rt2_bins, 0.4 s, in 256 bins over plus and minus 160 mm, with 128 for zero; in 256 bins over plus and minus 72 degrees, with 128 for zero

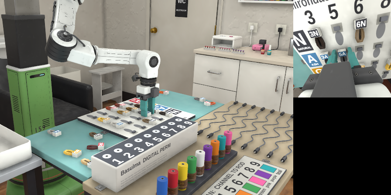R 731 60 27, 0 0 -100, 0 -100 0, 36. Base. Camera 1502 -888 494, -60 73 -31, 77 64 2

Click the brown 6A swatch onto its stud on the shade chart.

0 127 128 136 128 128 128 119 128 128 128
